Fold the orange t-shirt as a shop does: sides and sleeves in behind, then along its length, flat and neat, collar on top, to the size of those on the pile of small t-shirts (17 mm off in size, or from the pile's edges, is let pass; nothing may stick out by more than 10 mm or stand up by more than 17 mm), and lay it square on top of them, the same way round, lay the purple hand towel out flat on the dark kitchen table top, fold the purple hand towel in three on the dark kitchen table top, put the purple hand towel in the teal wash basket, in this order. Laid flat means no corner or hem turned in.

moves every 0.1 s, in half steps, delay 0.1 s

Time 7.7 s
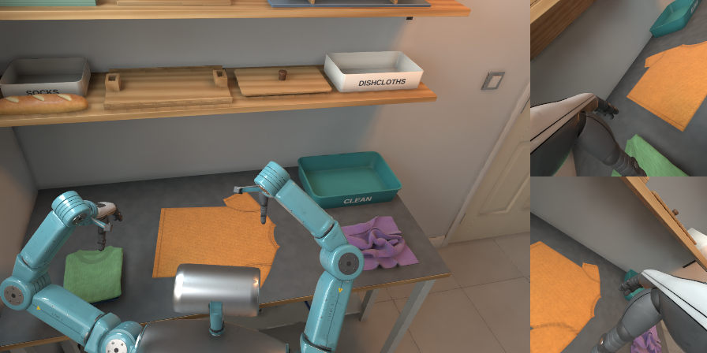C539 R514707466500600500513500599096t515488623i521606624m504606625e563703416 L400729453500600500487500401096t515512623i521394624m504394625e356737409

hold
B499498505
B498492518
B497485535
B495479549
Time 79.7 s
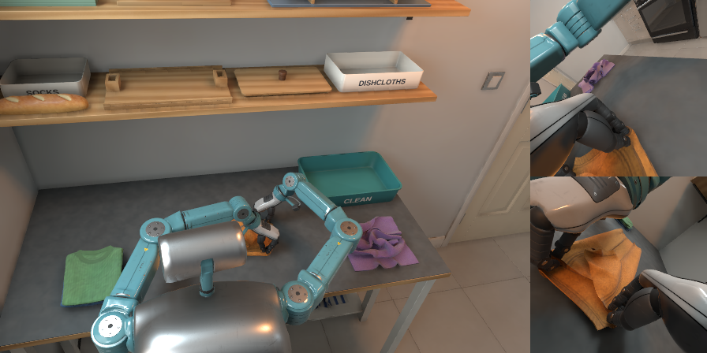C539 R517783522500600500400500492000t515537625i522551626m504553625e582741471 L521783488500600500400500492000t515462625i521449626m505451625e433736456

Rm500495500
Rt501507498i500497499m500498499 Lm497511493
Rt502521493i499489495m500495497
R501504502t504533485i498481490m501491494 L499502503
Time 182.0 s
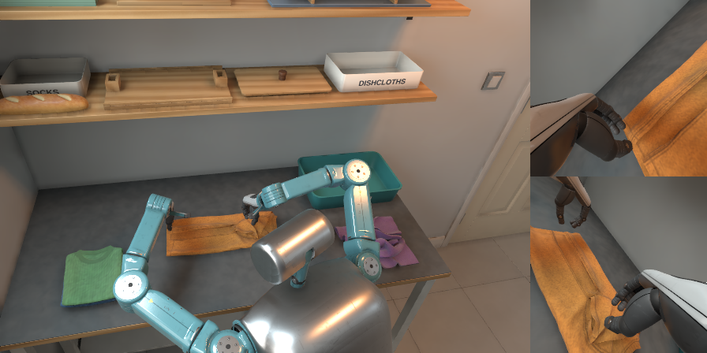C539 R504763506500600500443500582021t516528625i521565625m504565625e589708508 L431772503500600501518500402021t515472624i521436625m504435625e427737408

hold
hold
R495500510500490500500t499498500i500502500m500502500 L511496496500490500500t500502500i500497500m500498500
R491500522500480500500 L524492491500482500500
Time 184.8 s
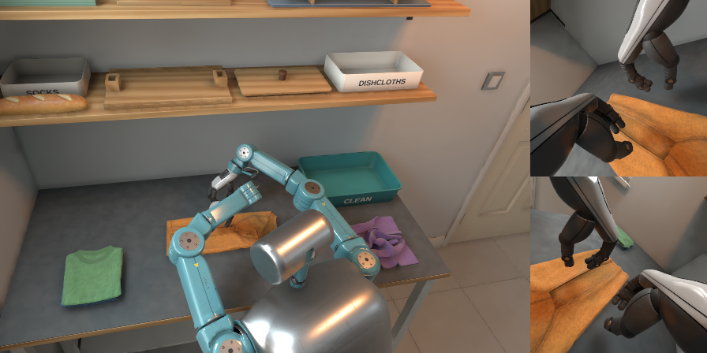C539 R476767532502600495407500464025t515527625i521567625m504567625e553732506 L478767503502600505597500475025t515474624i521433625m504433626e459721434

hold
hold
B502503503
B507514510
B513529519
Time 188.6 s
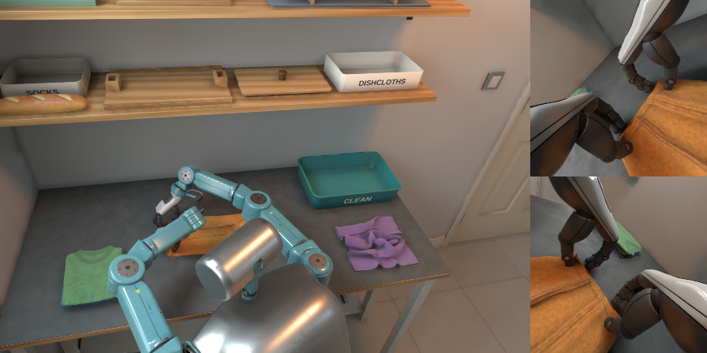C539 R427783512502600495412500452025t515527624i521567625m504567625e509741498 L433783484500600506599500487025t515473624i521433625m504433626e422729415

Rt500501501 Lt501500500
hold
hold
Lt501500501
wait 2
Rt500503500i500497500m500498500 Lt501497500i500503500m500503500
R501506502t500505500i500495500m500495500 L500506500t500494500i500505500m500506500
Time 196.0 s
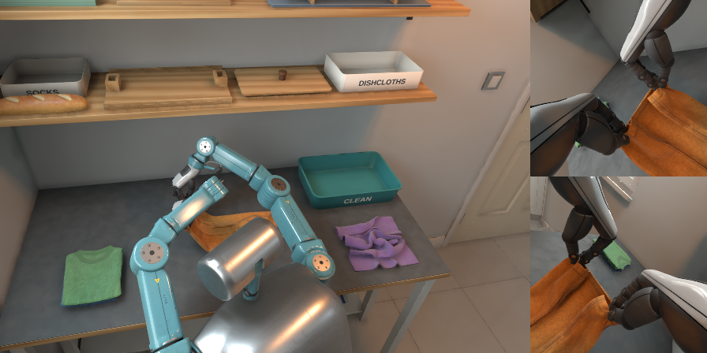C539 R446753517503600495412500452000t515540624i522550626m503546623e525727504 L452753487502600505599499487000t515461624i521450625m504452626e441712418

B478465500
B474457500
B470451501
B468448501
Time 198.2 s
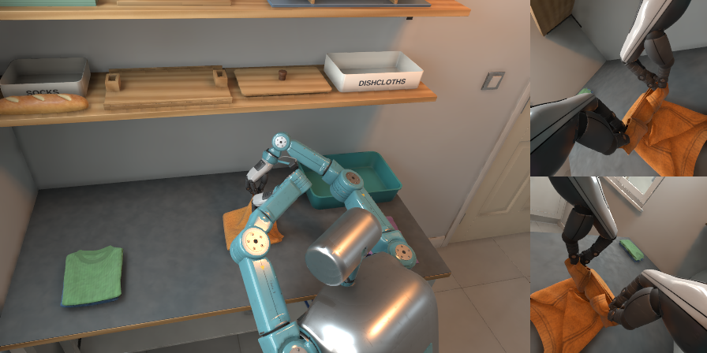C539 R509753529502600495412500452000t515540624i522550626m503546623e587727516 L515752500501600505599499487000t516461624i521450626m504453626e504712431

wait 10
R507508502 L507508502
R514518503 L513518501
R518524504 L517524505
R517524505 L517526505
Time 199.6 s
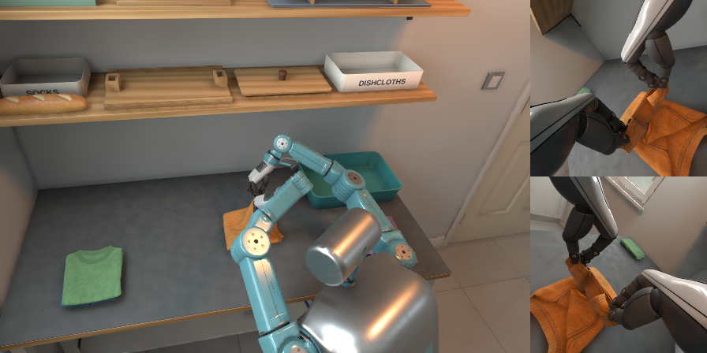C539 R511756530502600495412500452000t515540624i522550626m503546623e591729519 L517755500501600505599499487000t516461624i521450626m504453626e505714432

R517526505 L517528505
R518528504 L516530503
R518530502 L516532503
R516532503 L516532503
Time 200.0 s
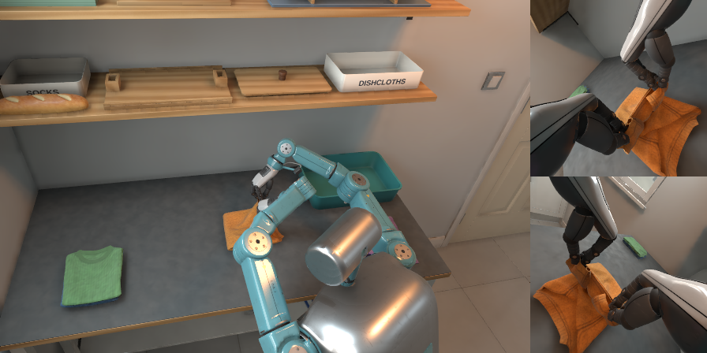C539 R515761531502600495412500452000t515540624i522550626m503546623e595732521 L520761501501600505599499487000t515461624i521450626m504453626e506716433

R516534503 L516534503
R514536503 L513534501
R512534504 L511534502
R511534502 L511534502
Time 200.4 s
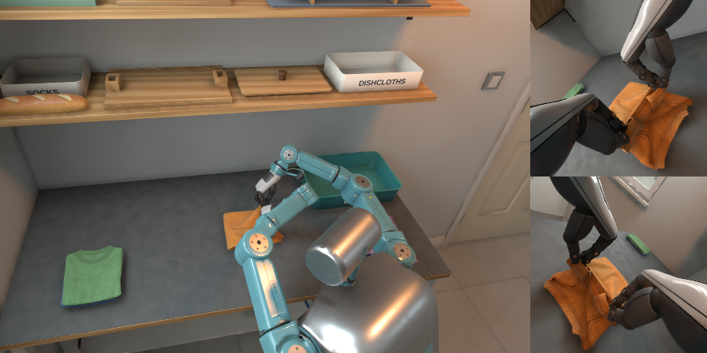C539 R518768531502600495412500452000t515540624i522550626m503546623e600737523 L523768502501600505599499487000t516461624i521450626m504453626e507720435

R509532501e517510505 L509534501e504510505
R506532500 L507530502
R504528500 L504526500
R503526501 L503526501
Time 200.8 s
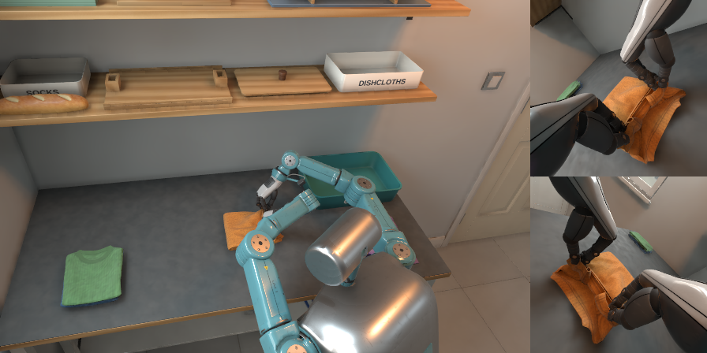C539 R519775531502600495412500452000t515540624i522550626m503546623e603739524 L525775502501600505599499487000t516461624i521450626m504453626e507723436

R500514500 L500516500
hold
R500500500
hold
hold
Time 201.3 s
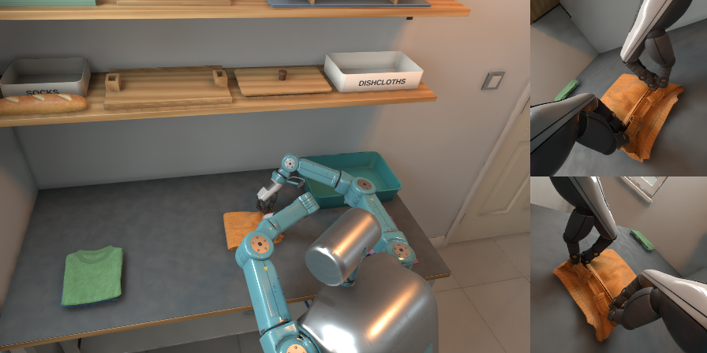C539 R520778531502600495412500452000t515540624i522550626m503546623e604741524 L525778502501600505599499487000t515461624i521450626m504453626e507725437

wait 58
R496500500t504532484i496476488m502494497 L496502500t504470485i497523488m501511493
R490500497t502518491i498491495m502502499 L491502499t502483493i498511495m500501497
R491502499t501498498i499507499m501513501 L491502499t501502499i500493499m500485501
Rt500487501i499515500m500519502 Lt500512501i500484501m500478502
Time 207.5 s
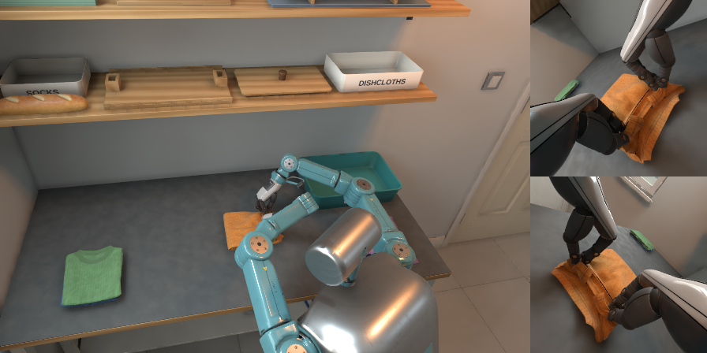C539 R518778531502600495412500452000t515541623i522552626m504549623e602741524 L524778502501600505599499487000t514460623i520449626m504451626e506725437

R503502501t500484502i500515499m500517502 L502502499501500502500t501515502i501481501m501483500
R506502500 L506502500i500488500m500493499
R511502500t500496500i500504500m500503500 L510502503t500504500i500497499
R514502503 L512502504i500501499
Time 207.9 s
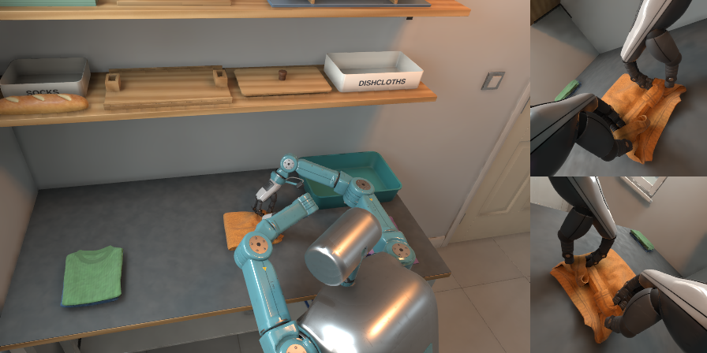C539 R519778531502600495412500452025t515527625i521567625m504567625e603742524 L524778502501600505599500487026t515473625i521432626m504432626e507725437

R516504503t500501500 L516504503
R517504505i500499500 L518504502i500501500
R518502504 L520502503
R520502503 L520502503
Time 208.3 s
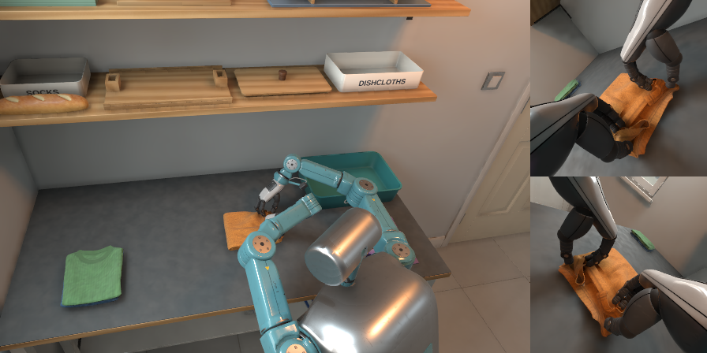C539 R522779532502600495412500452026t515527625i521567625m504567625e606742525 L527779502500600505599500487025t515473624i521433625m504432626e509726438

R520502503 L520502503
R518500504 L518500504
R516498503 L517498505
R513496501 L514494503
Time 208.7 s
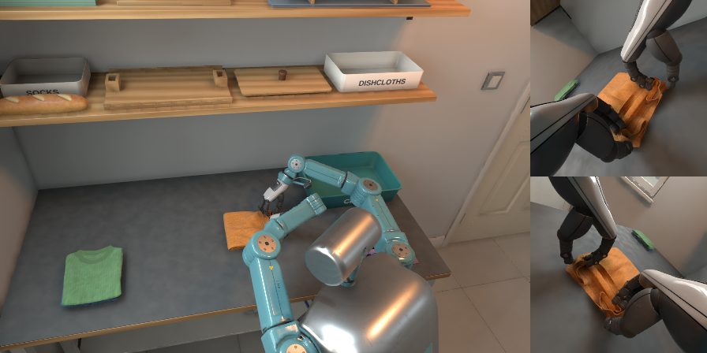C539 R527779533502600495412500452025t515527625i521567625m504567625e611743525 L532779503500600505599500487025t515473624i521433625m504432626e514726439

R509486501 L509486501
R504474500 L504476500
R496464500 L497464499
R491458499e486472497 L490458497
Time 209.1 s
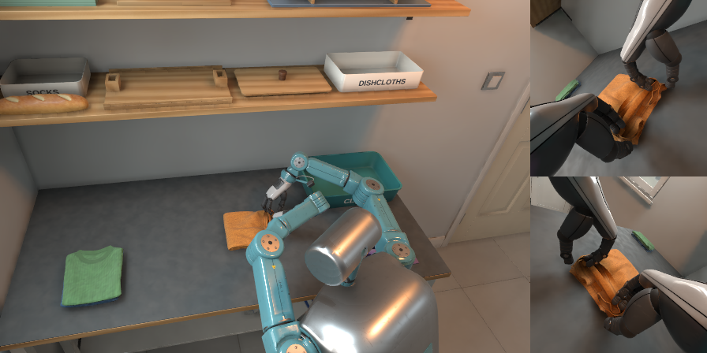C539 R528775533502600495412500452025t515527625i521567625m504567625e611741525 L534775504501600505599500487025t515473624i521433625m504433626e515724439

R486458497 L486458497
R486464497 L484466497
R491482499 L489480500
R496494500
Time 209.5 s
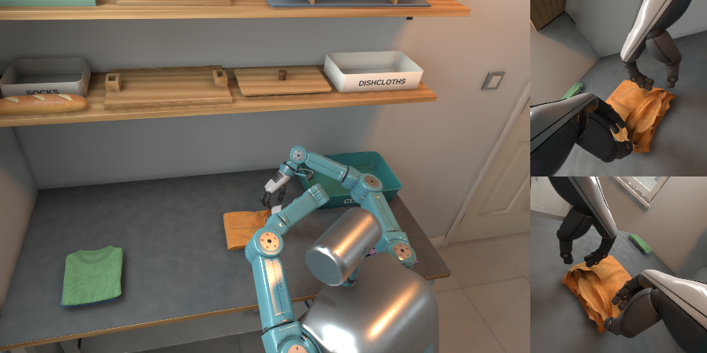C539 R526767533502600495412500452025t515527625i521567625m504567625e608736525 L531767503501600505599500487025t515473624i521433625m504433626e513720438

hold
hold
hold
Rt500499500i500501500 L499500498
R498500488500502500500t500494500i500506500m500506500 L498498490
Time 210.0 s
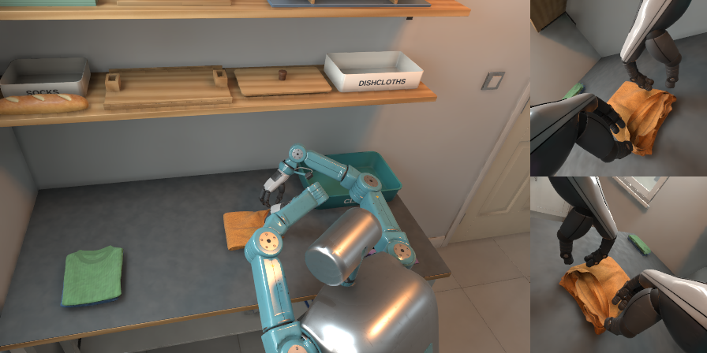C539 R525767532502600495412500452025t515527625i521567625m504567625e608736525 L531767503500600505599500487025t515473624i521433625m504433626e513720438

R494500477502504499500t500489500i500511500m500510500 L497498480
R491502469502506499500 L496496472e474488486
R490502467500506500500 L494496466e474484486
R490504467501506502500 L494496462e472476481
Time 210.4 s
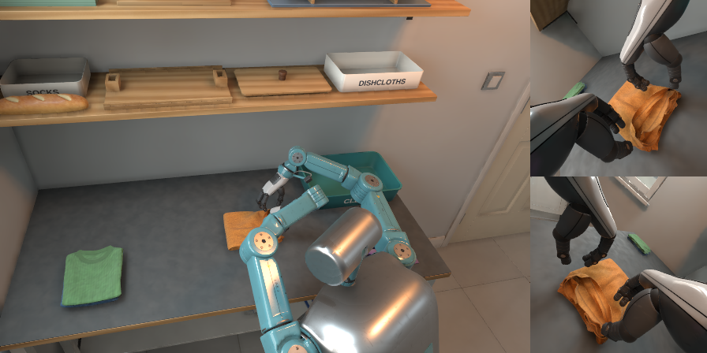C539 R524767526502600496411500455046t515517625i521577625m504577625e609736525 L530766497501600506599500487025t515473624i521433625m504433626e508718435

R489506470501506502500 L494496462e475470479
R487504471500506500500 L492496462e477476483
R487502471500508500500e497494499 L495494463e477484483
R487510475500508500500 L495498470
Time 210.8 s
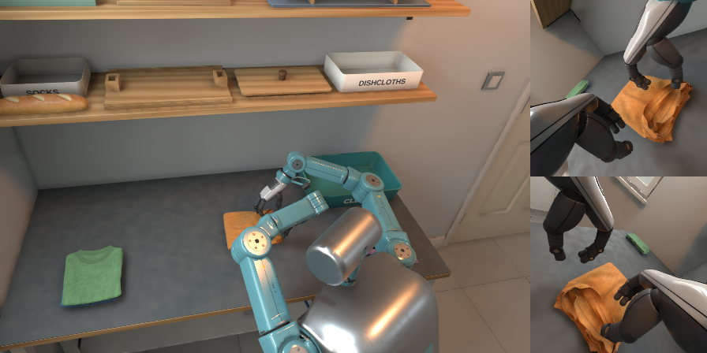C539 R521768520502600497408500460047t515516625i521578625m504577625e610736525 L529765489500600506599500487025t515473624i521433625m504433626e503713431

R486512480500508500500 L496498478
R486512480501508502500 L499496485
R485518482501508502500 L500498494
R488526490500508500500
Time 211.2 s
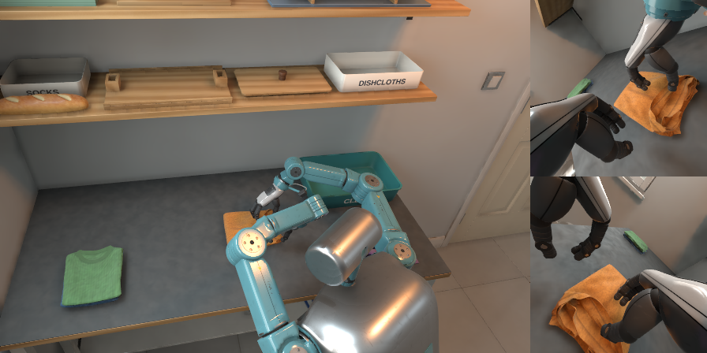C539 R518770516501600497406500465047t515516625i521578625m504577625e609736525 L528765486501600506599500487025t515473624i521433625m504433626e501712430

R493528492500506500500
R496528495
R500526500
R507520502
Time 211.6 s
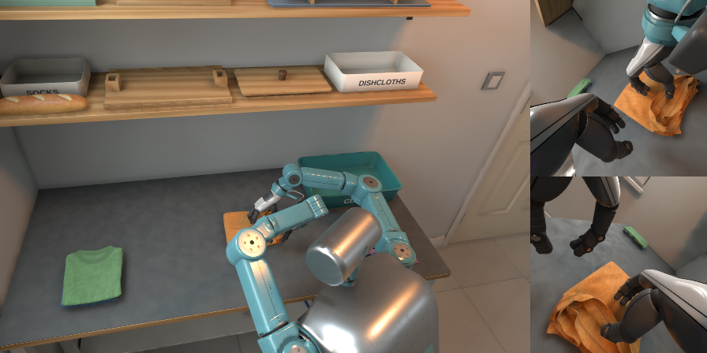C539 R517777515501600497405500468047t515516625i521578625m504577625e609739525 L528765486501600505599500487025t515473624i521433625m504433626e501713430

R514510503
R518504504
R520504503
R520506503
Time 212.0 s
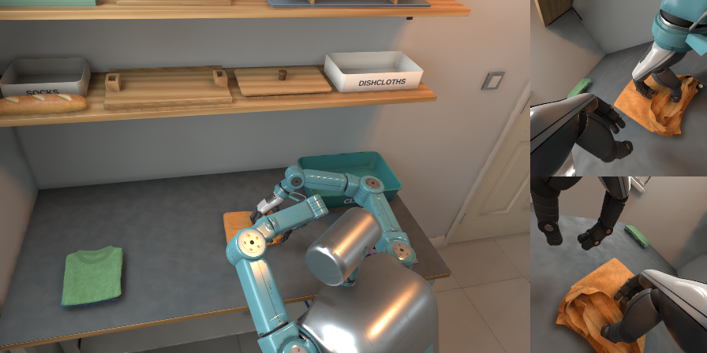C539 R520779515501600497405500468047t515516625i521578625m504577625e612740525 L528765486501600505599500487025t515473624i521433625m504433626e501713430

R521506505
R523506504
R525506504
R523504504
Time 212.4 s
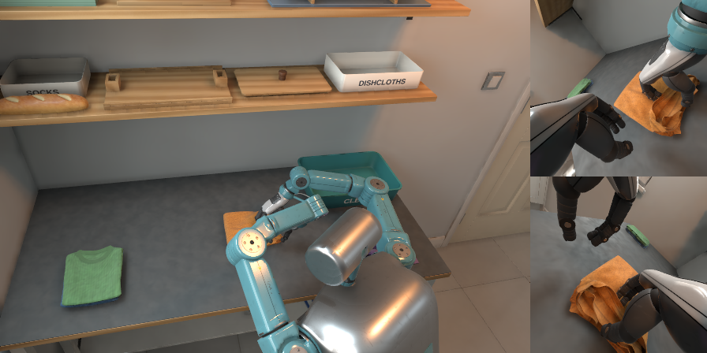C539 R525780516501600497405500468047t515516625i521578625m504577625e618741526 L528765486501600505599500487025t515473624i521433625m504433626e501713430

R522502502
R523500504
R523500504e523494500
R523500504
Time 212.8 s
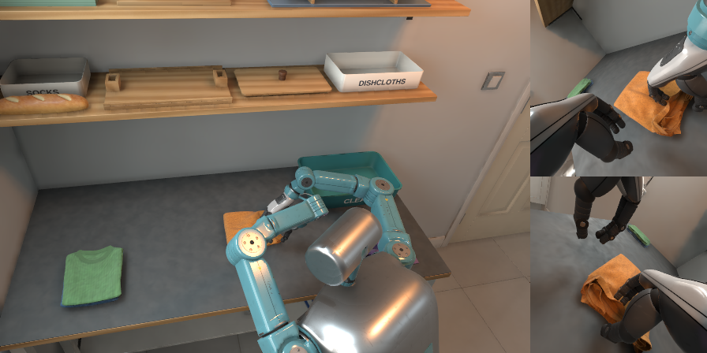C539 R530780517501600497405500468047t515516625i521578625m504577625e623741526 L528765486501600505599500487025t515473624i521433625m504433626e501713430

R523498504
R523494504
R522494502
R520494503
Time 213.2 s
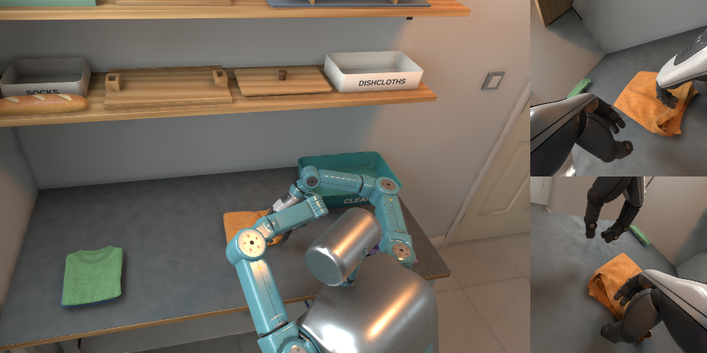C539 R535780518501600497405500468047t515516625i521578625m504577625e627741526 L528765486501600505599500487025t515473624i521433625m504433626e501713430

R518490504
R514480503
R510470503
R500462500
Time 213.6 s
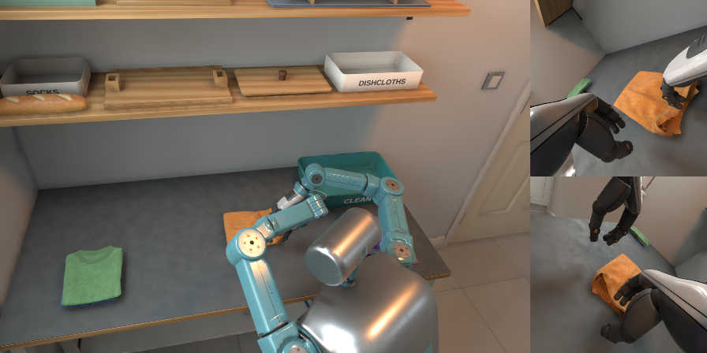C539 R538776519501600497405500468047t515516625i521578625m504577625e630741525 L528765486501600505599500487025t515473624i521433625m504433626e501713430

R496460500
R496472500
R497490499
hold
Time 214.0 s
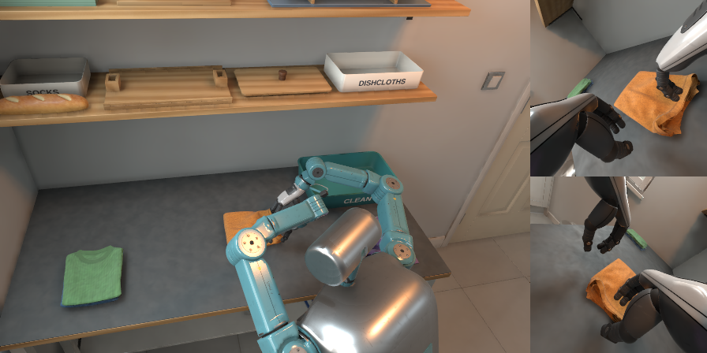C539 R538770519501600497405500468047t515516625i521578625m504577625e628738525 L528765486501600505599500487025t515473624i521433625m504433626e501713430

hold
R495496508500498500500t500505500i500498500m500497500 L496500506500504500500
R490492519500496500500t500507500i500492500m500492500 L493502511500506500500
R483490523500494500500i500489500m500490500 L490504514498508501500
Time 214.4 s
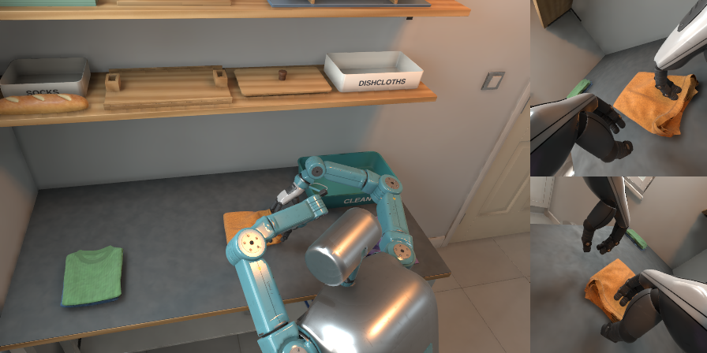C539 R537769520501600497406500467043t515518625i521577625m504576625e628738525 L528765487501600505599500486025t515473624i521433625m504433626e501713430

R481492524500494500500t500505500i500495500m500495500 L490506514498510501500
R477494525500494500500t500505500i500496500m500497500e468492501 L491508516500510500500
R475498524500492500500t500503499e466492500 L491510516500510500500
R472498523500492500500t501513497i500491498m501495499 L492512518500510500500
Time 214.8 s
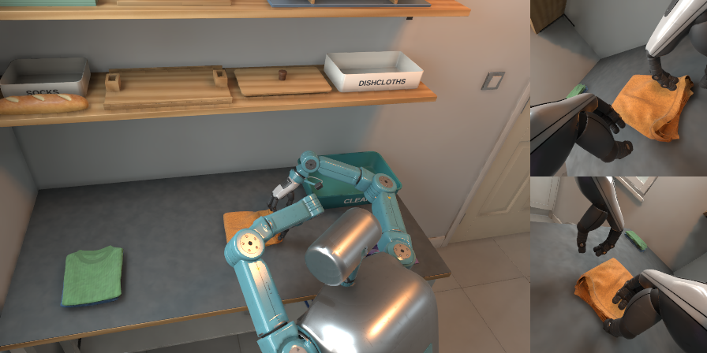C539 R532767526501600497408500462027t515526624i521567625m504568625e620737526 L526767490501600504598500478025t515473624i521433625m504433626e500714430

R470500522500492500500t500503500i500498500m500499500 L492512518500510500500
R463504522t501510498i500494499m500497499 L492516518499510498500
R456508520t499495501i500504501m500502500 L492516518498510501500
R456514518 L492520520
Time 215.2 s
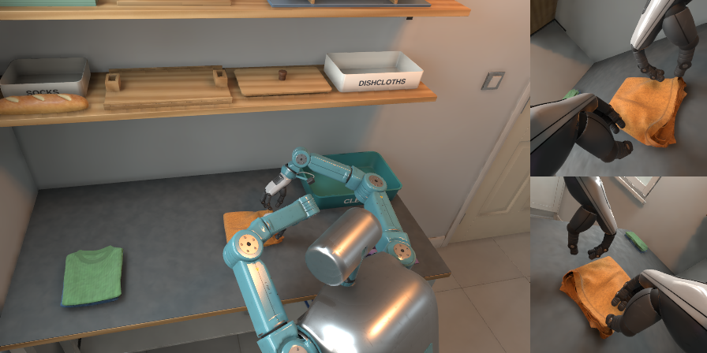C539 R524768530502600496409500458015t516533623i521562625m504565624e610737525 L524770494501600503596500471025t515473624i521433625m504433626e499716430

R459518515m500502501 L495522521500502500500
R470520511 L495526517
R485522506 L497526510
R494528502 L501524504e496526508
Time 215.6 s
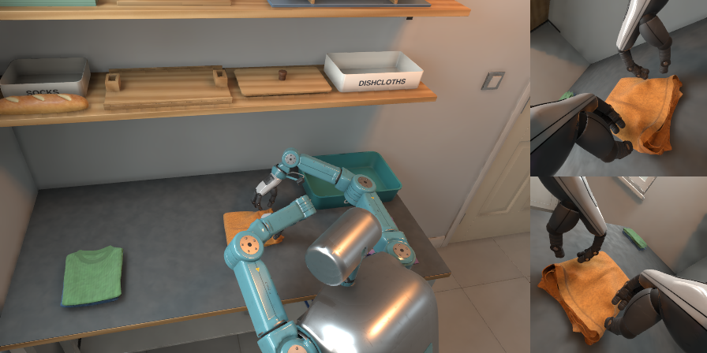C539 R517772533502600496409500458025t515527624i521567625m504567625e603739524 L523775497501600503595500470025t515473624i521433625m504433626e500720432

R500530500 L505522502e496528508
R507522502 L510516503
R516512503 L516508503
R520508503 L520504503
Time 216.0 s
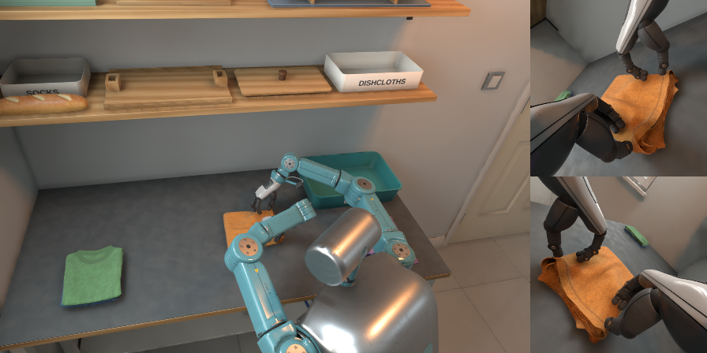C539 R519777533501600497409500458025t515527624i521567625m504567625e605741524 L525779498501600503595500470025t515473624i521433625m504433626e500724434

R523508504 L523502504
R523506504e525496504 L523502504
R523504504 L522502502
R523502504 L522502502
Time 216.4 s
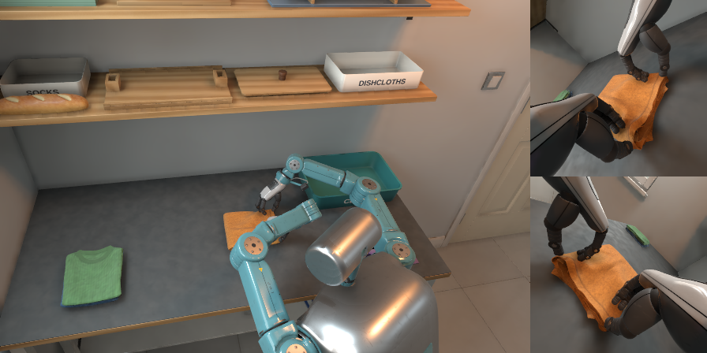C539 R523778534501600497409500459025t515527624i521567625m504567625e608741525 L529779499501600503595500470025t515473624i521433625m504433626e503724435

R523504504 L523502504
R523502504 L523502504
R522502502 L523500504
R522500502 L523500504
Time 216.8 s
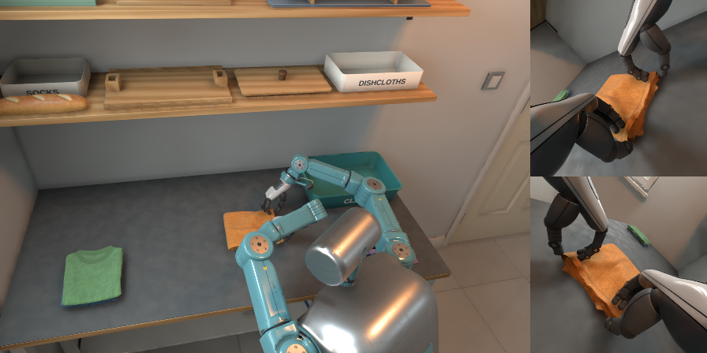C539 R528779535501600497409500458025t515527624i521567625m504567625e614742526 L534779500501600503595500470025t515473624i521433625m504433626e508725437

R520498503 L520498503
R516492503 L516492503
R510484503 L511484502
R503476501 L503476501
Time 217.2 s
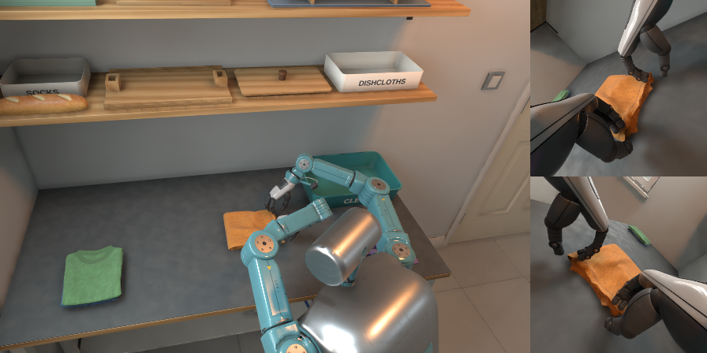C539 R532778535501600497409500458025t515527624i521567625m504567625e617742526 L538778500501600503595500470025t515473624i521433625m504433626e511725438

R496472500 L493472498e502472493
R488476496 L487476500502494499500
R485482495499498498500 L485482501502488499500
R483486495499496498500 L482484502502484499500
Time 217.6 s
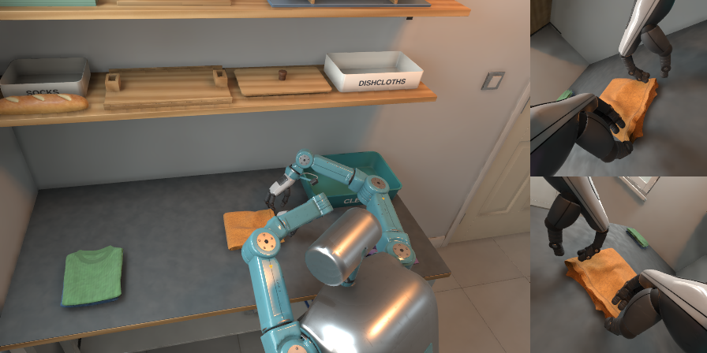C539 R530773535502600497409500458025t515527624i521567625m504567625e616740526 L536773501501600504596500473025t515473624i521433625m504433626e512721437

R478484493 L480482503500482500500
R480484492498496501500 L482484502500484500500
R485486493 L485488501502486499500
R490492497 L490492502
